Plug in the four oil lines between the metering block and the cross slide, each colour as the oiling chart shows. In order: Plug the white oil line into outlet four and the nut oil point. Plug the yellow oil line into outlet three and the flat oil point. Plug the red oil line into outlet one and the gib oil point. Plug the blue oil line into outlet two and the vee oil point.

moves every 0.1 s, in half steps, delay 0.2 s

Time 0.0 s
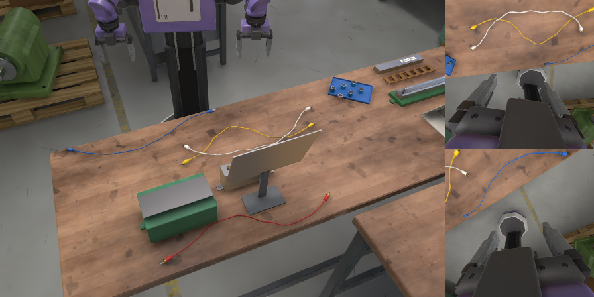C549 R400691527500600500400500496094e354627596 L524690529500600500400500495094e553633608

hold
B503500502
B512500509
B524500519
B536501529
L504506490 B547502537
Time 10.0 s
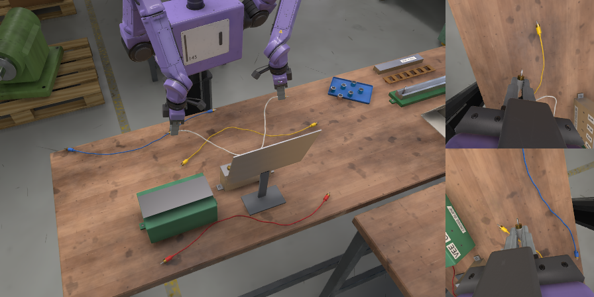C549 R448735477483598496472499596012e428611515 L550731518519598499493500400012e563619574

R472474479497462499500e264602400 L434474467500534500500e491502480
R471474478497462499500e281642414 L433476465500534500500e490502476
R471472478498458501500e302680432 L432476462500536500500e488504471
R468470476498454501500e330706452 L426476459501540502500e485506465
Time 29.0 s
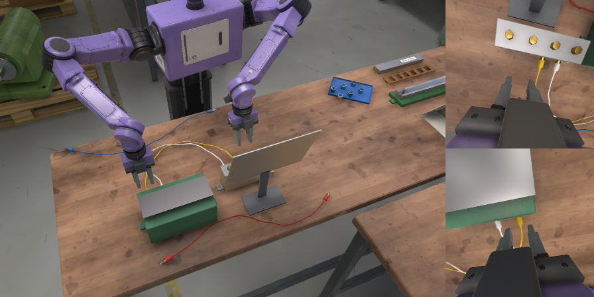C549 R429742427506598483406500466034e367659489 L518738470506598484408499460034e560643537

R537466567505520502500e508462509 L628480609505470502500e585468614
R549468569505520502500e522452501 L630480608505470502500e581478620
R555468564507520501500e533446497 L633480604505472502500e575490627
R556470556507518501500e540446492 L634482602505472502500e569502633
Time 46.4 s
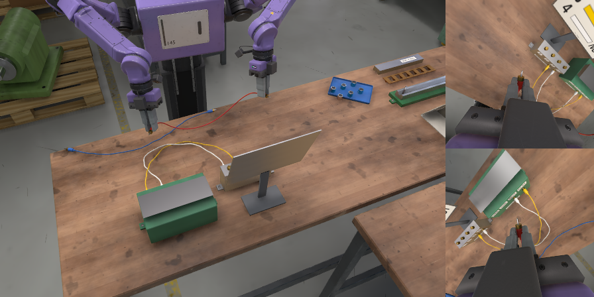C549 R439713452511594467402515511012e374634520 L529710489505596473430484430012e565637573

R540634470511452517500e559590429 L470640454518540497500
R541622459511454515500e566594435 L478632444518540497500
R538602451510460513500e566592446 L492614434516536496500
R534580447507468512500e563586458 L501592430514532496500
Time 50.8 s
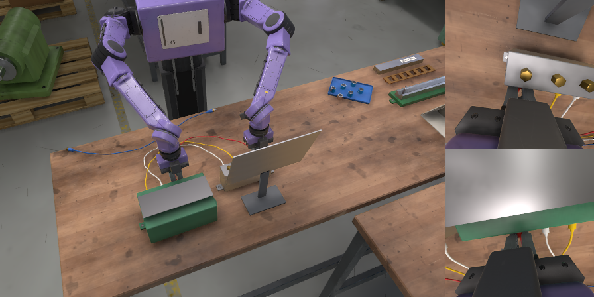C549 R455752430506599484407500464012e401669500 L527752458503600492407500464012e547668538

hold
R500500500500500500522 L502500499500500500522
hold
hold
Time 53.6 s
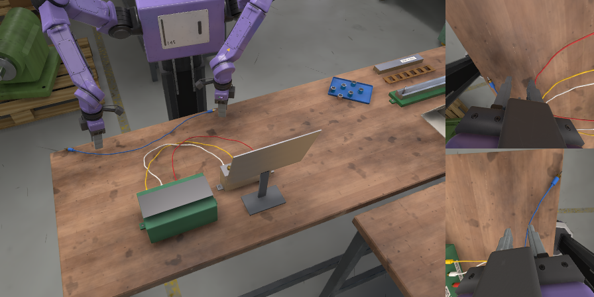C549 R375740469484599493461500592034e356634532 L493745514499600498493498400034e535629555

R379530542501572502500 L452520572502452504500e391462524
R390534538501566502500 L459522563502458504500e405476521
R413536530501556502500 L470522547502466504500e422488516
R436536523501542502500 L478520535502474504500e439494510
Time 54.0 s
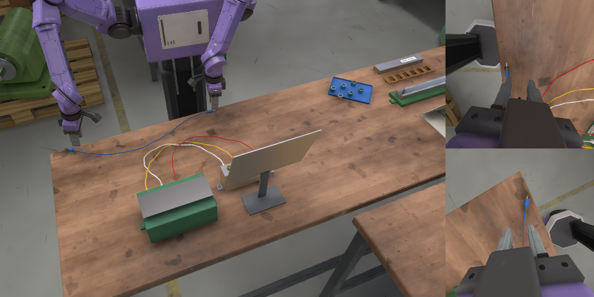C549 R354745476483599501503500600034e352634536 L484748527498600498523499403034e516622559

R459532515499526503500 L486520523501484502500e454500504
R475528508498512501500 L491518515e469504498
R489518505 Le481506497
R496508502500500500500 L499506503
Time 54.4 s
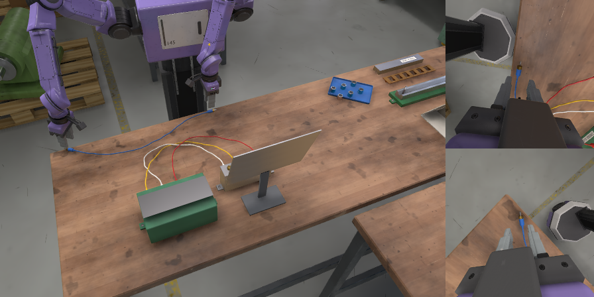C549 R345751479483598504523500597034e350637535 L481752532497600498535500406034e507621561

L500502500
hold
hold
hold
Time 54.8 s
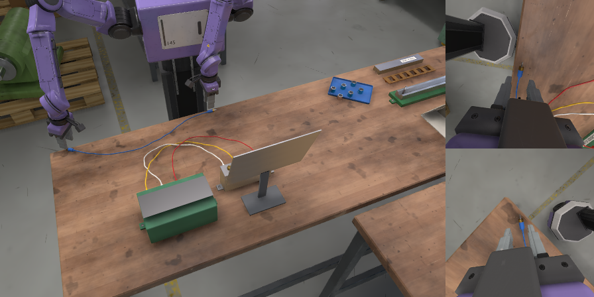C549 R344752479483598504523500597034e350637535 L481753532497600499535500406034e506622560

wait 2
Le513502495
R500500500 L500500500500500500506
R501510502 L503510497e517510484
R502524504 L505524491
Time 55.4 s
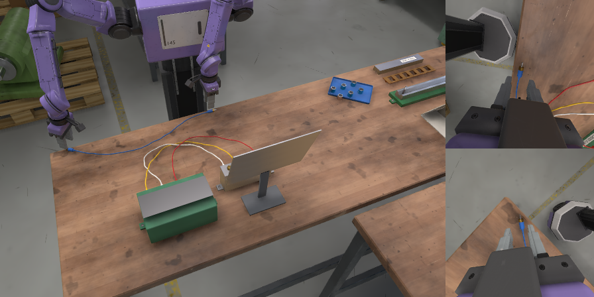C549 R344752479483598504523500597034e350637535 L481753532497600499535500406041e507622560

R502542506 L506540489500502500500
R502552504500502500500 L504550490
R499552503 L503550492
R499542503 L501542497
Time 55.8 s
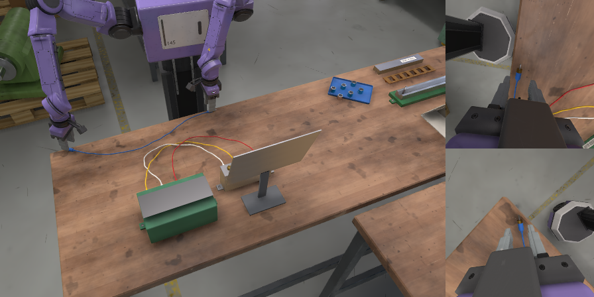C549 R345758480483598504523500597034e350640532 L481758531497600499534500406040e506626555

R501526502 L502526499e491518480
L501512502e500510489
Le505504496
hold
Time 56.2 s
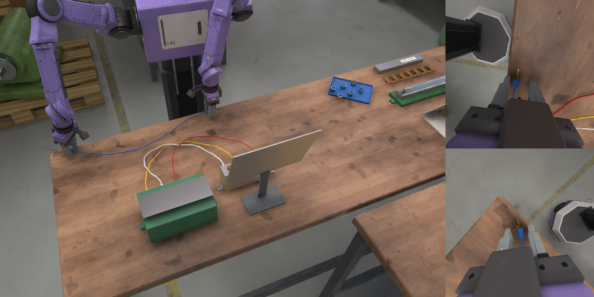C549 R344764480483598504523500597034e351643529 L482764530497600499534500406040e504630551

hold
R500500500500500500466 L500500500500500500460
hold
hold
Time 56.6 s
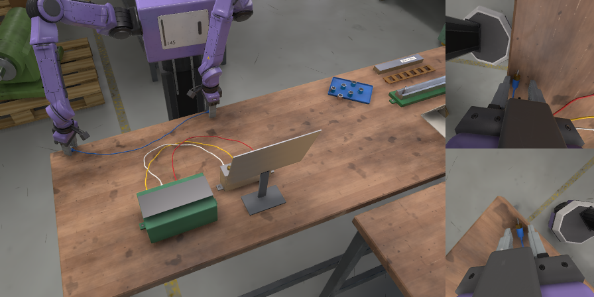C549 R344764480483598504523500597023e351643529 L482764530497600499534500406029e504630551

hold
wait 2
R506480500 L501488497
R514460498e501478519 L502474495e507482517
R532446498500492500500 L504466490500504500500e511476521
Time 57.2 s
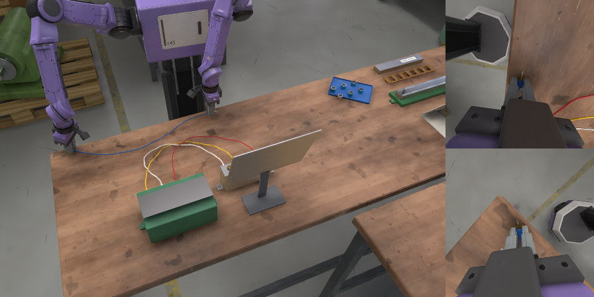C549 R345763480483598504524500597012e351642529 L482764530497600499534500406012e504630551

R548446499500484500500 L505464487500510500500e515478520
R575448499500468500500 L510464476500522500500e531484513
R601448498500452500500 L513462464500530500500
R628450496502438499500e534464508 L519464448500542500500
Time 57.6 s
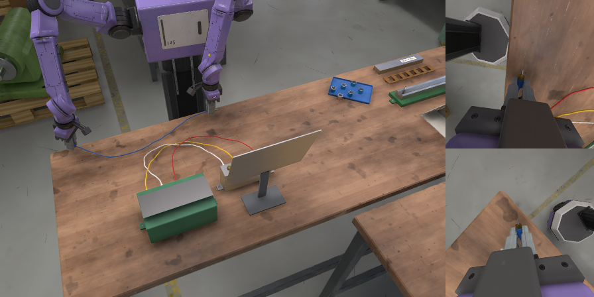C549 R350755480483598503518500598012e353636533 L482759529497600499531500405012e507626554

R644454496502430499500e535472500 L523466436500548500500
R652462494502426499500e535482490 L530472427500554500500
R655470491500424500500e537490480 L532478421500554500500
R653478487499424498500e540498472 L536484420500556500500
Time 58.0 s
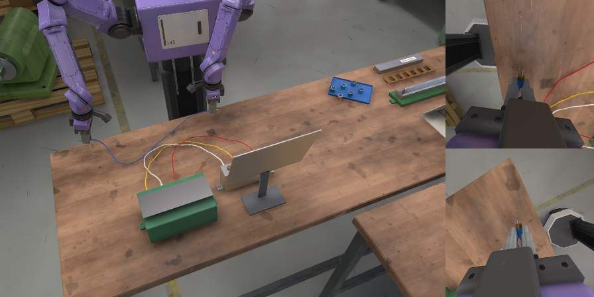C549 R371747479482598497482500598012e359631533 L485752520496600500507500400012e519627553

R652482484499424498500e542504465 L535488418500556500500
R650486480501424497500e546512459 L537490417500556500500
R648490476501424497500e548518454 L538494416500556500500
R647494473501426497500e550524449 L541498417500556500500
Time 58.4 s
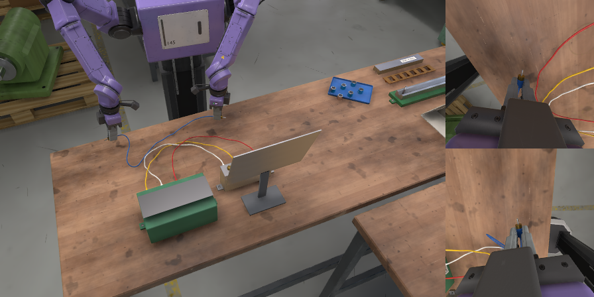C549 R397743477485598489441500581012e367631528 L491750506496600501473500404012e531634549

R645498467499426498500e554530447 L543500417500556500500
R642502462499424498500e556538444 L542502415498556501500
R640506456499424498500e559546445 L542506415498556501500
R636510447501424497500e559556445 L544508414498556501500
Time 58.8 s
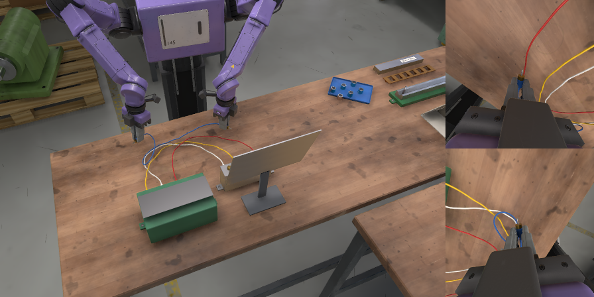C549 R422742472491598485412499548012e377635519 L498749492497600503443501418012e538644544

R633516439499424498500e561568444 L544510414500556500500
R626524427499424498500 L546510418499552498500
R614532419499428498500 L542510424499548498500
R590536416499438498500 L534510438497540499500
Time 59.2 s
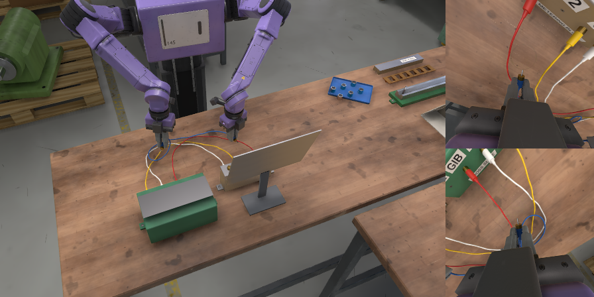C549 R445743464498598483400499505012e387646509 L506750477497600504419500441012e541656539

R567534422499450498500 L527508450498532501500
R544530429499466498500 L520506459498522501500
R531524439499482498500 L515504463
R521516448e530550489 L512502471
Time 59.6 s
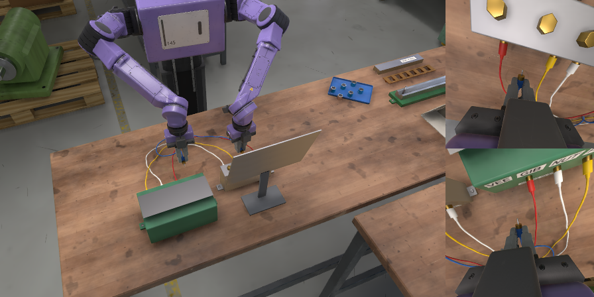C549 R461749450505599484405500469012e397659503 L512752466498600504408500461012e539663536

R514510457497498499500 L510500476
R508504473 L505500487
hold
hold
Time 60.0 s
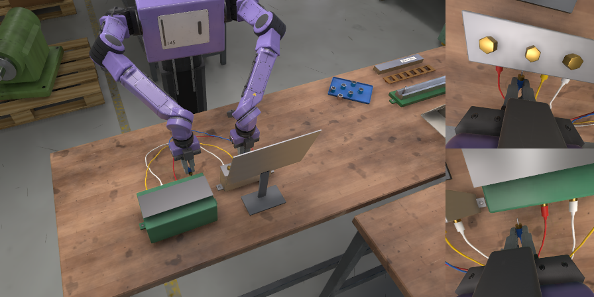C549 R465752442506599484407500464012e402667501 L514753461499600504407500464012e537667534

hold
hold
hold
hold
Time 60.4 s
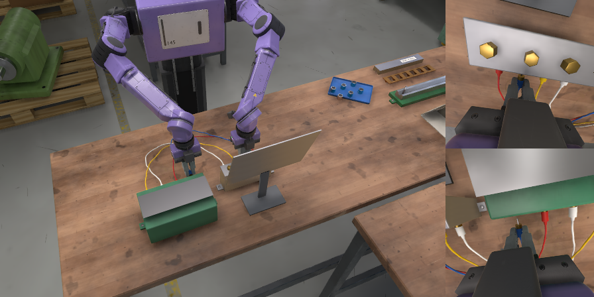C549 R465752441506598483407500464012e402667501 L514753461499600503407500464012e537667534

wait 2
R500500496 L502498495
R502502488 L504498490
R504502483 L506500484
R506502482 L506500482
R506500482 L506500482
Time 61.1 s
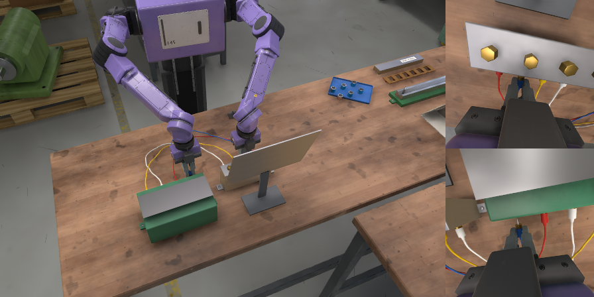C549 R465752439506598484407500464012e404668501 L514752460499600503407500464012e536668534

R506500484 L505500485497500499500
R504500490497502499500 L504500490
hold
hold
